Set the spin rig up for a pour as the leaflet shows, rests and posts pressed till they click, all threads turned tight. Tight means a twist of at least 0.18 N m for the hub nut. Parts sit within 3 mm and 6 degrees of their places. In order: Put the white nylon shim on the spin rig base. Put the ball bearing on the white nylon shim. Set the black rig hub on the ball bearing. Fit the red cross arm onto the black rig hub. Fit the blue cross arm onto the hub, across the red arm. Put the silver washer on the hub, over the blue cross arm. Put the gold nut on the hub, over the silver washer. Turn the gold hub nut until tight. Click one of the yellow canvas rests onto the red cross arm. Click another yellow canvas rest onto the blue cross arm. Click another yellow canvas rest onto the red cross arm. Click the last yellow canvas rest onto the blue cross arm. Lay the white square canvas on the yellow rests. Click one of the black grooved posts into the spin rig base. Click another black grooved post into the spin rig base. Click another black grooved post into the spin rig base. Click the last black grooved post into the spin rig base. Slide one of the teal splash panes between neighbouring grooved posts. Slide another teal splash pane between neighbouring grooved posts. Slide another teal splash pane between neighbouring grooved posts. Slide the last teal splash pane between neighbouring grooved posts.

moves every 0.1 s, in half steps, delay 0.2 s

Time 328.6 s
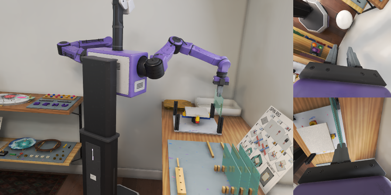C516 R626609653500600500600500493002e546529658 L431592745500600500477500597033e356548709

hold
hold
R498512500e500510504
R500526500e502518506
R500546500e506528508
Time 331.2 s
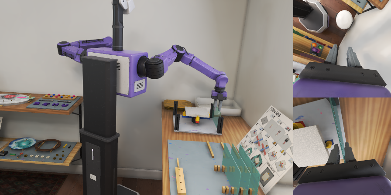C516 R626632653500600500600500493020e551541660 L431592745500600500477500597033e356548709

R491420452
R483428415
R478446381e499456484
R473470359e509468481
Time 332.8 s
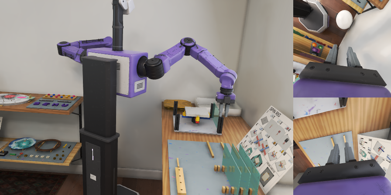C516 R614618582500600500600500493020e565528643 L431592745500600500477500597033e356548709

R470500345e561516401
R470500345e555516395
R468500345500500500500e550518389
R468500345e544522384
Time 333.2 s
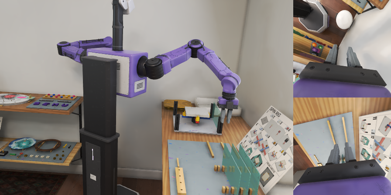C516 R610618556500600500600500494020e577530626 L431592745500600500477500597033e356548709

R468500345e536522378
R470500345e527526374
R470500345e519530373
R470500345e511536369
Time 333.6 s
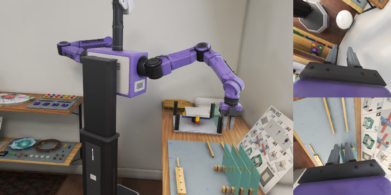C516 R606618532500600501600500494020e584534608 L431592745500600500477500597033e356548709

R470502345
R470506345
R473516359
R476530379
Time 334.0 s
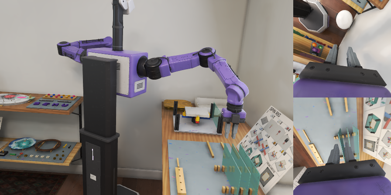C516 R602618512500600501600500494020e585537593 L431592745500600500477500597033e356548709

R483538409
R491540442
R496530470
hold
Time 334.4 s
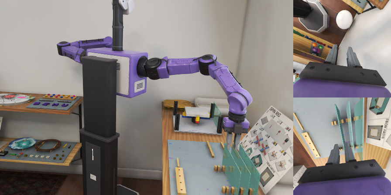C516 R598623493499600501600501494020e583546572 L431592745500600500477500597033e356548709

R502508498
hold
hold
hold
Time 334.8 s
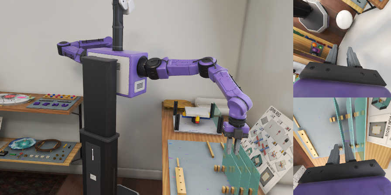C516 R598625491500600500600500494020e582547570 L431592745500600500477500597033e356548710

hold
R500500500
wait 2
R506512500500498500503
R510524499
R512536501
R508542500
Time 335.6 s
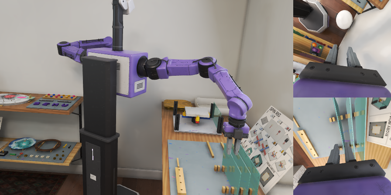C516 R599626491500600500600500494023e582548570 L431592745500600500477500597033e356548710

R506538500
R502530500
R500520500
hold
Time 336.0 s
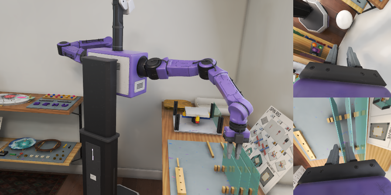C516 R600631491500600500600500495023e582549569 L431592745500600500477500597033e356548710

hold
hold
hold
R500500500498500500477
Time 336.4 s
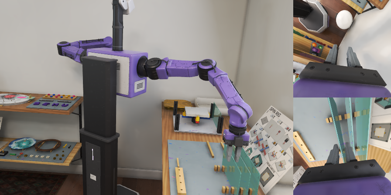C516 R600634491500600500600500495023e581550568 L431592745500600500477500597033e356548710

hold
hold
hold
R500500500
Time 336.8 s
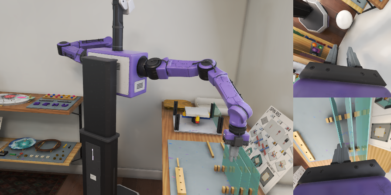C516 R600634491500600500600500495002e581550568 L431592745500600500477500597033e356548710

Re498490496
hold
Re493478488
R500500500500500500500e489474487
Re487470487
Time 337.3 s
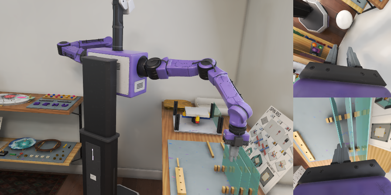C516 R600634491500600500600500495002e581548568 L431592745500600500477500597033e356548710

Re487474485
Re487474485
R500492498
R500476500
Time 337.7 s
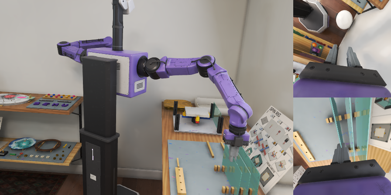C516 R600634492500600500600500495002e579544565 L431592745500600500477500597033e356548709

R500454498e494468506
R500426500
R498400500
R498374502
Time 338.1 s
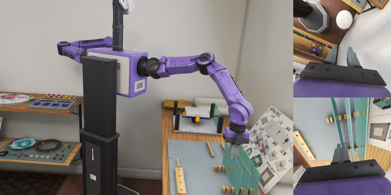C516 R600630491500600500600500495002e579542565 L431592745500600500477500597033e356548710

R502358506500498500500
R507352518500496500500
R516356539500490500500
R526372567500484500500
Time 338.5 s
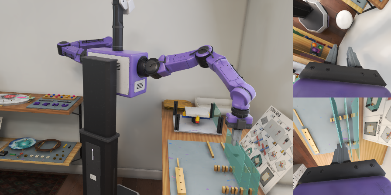C516 R600612492500600500600500495002e578533568 L431592745500600500477500597033e356548710

R535394596500478502500e495432588
R544420620500472502500e495438602
R547442636502468502500e496448612
R548460646502466502500e490454615
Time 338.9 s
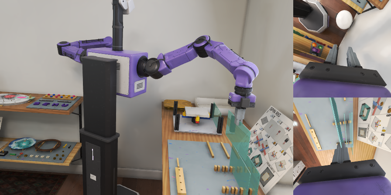C516 R604593501500600499600500503002e576522577 L431592745500600500477500597033e356548710

R546476650502466502500e486462617
R542486654502466502500e480470617
R538494656502464500500e476476615
R532498659502464500500
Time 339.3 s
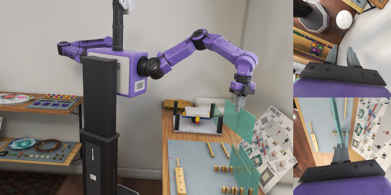C516 R611587522500600499598500520002e575514594 L431592745500600500477500597033e356548710

R528500659502464500500
R524502659502464502500
R520502657500464502500e455490600
R518502657500464502500e451494599
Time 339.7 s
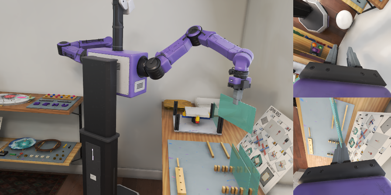C516 R616586549500600499592500539002e568510615 L431592745500600500477500597033e356548710

R514502659500464502500e447498595
R510502660502466502500e443498589
R506502660502466502500e438500583
R502502660502466500500e434500578
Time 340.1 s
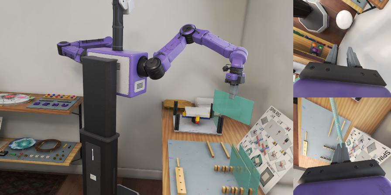C516 R618586572500600499583501555002e560509630 L431592745500600500477500597033e356548710

R498502660502464500500e432502572
R494502661502464500500e429504566
R490502659500464502500e429506560
R486502659500464502500e431506554
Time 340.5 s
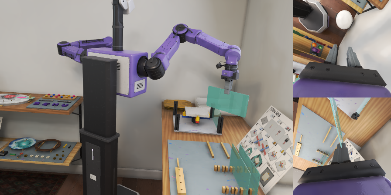C516 R618586593500600499574500568002e553509639 L431592745500600500477500597033e356548710

R482502659500464502500e431508550
R480502659502466500500e432508544
R476502657502466500500e434512540
R472502658502466502500e437504527
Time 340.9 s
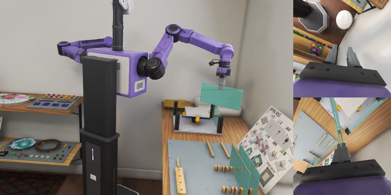C516 R615586619500600499558501581002e539511649 L431592745500600500477500597033e356548710

R466502656502464502500e442488509
R464502656502464502500e451472491
R460500654502464500500e461462478
R458500652500464500500e472462471
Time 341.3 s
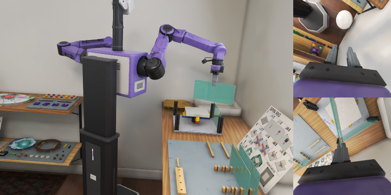C516 R611587640500600499545501589002e532511652 L431592745500600500477500597033e356548710

R454500653500466500500e482464469
R450502651502466500500e494470470
R448508649502466500500e507478474
R445524643502466500500e519488481
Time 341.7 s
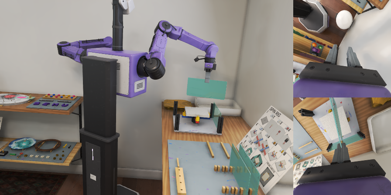C516 R604587665500600498526502597002e527505648 L431592745500600500477500597033e356548710

R451542625502470500500e531498488
R461564594502478500500e540506496
R473572561502486500500
R486568531
